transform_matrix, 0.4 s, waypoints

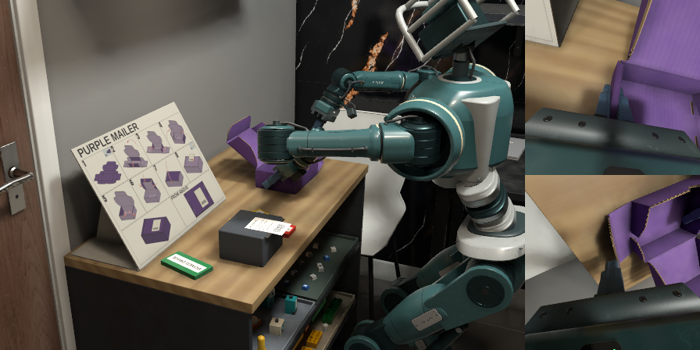R 506 -180 860, 35 34 -87, -9 94 33, 0. L 513 80 800, 71 7 -70, 9 -100 0, 9. Base. Camera -313 1514 1489, 47 -80 -37, -86 -51 -1
right matrix: -0.934 -0.087 0.346 0.506 0.040 0.938 0.344 -0.180 -0.355 0.335 -0.873 0.860; gripper: 0.000
left matrix: 0.699 0.088 0.710 0.513 0.059 -0.996 0.065 0.080 0.713 -0.003 -0.701 0.800; gripper: 0.009
base: 0.000 0.000 0.000

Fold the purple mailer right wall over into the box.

right matrix: -0.944 -0.073 0.322 0.505 0.140 0.794 0.591 -0.179 -0.299 0.603 -0.739 0.846
left matrix: 0.686 0.091 0.721 0.513 0.059 -0.996 0.070 0.081 0.725 -0.006 -0.689 0.795; gripper: 0.000
